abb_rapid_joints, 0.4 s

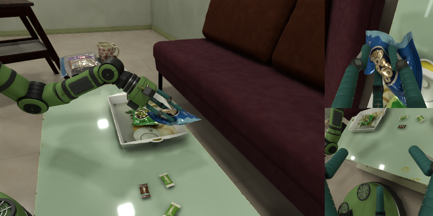R joints 20 27 -15 120 -95 74 -36, 433 -24 216, 16 92 -36, 98 -18 -2, 102. L joints 15 32 15 96 29 -62 150, 599 480 134, 81 16 -56, -10 -91 -41, 36. Torso joints 361. Camera 757 -147 515, -26 83 -49, 95 31 3
T_ROB_R: MoveAbsJ [20.3,27.3,-15.0,120.3,-95.0,73.9,-36.0], vmax, fine, tool0;
T_ROB_R: g_MoveTo 101.9;
T_ROB_L: MoveAbsJ [15.4,32.0,15.2,95.5,28.5,-62.0,150.4], vmax, fine, tool0;
T_ROB_L: g_MoveTo 35.9;
Set_torso [361.2];

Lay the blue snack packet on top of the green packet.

T_ROB_R: MoveAbsJ [20.3,27.3,-15.0,120.4,-95.1,73.9,-35.9], vmax, fine, tool0;
T_ROB_L: MoveAbsJ [-1.6,36.9,32.7,102.9,40.0,-63.6,145.9], vmax, fine, tool0;
T_ROB_L: g_MoveTo 35.3;
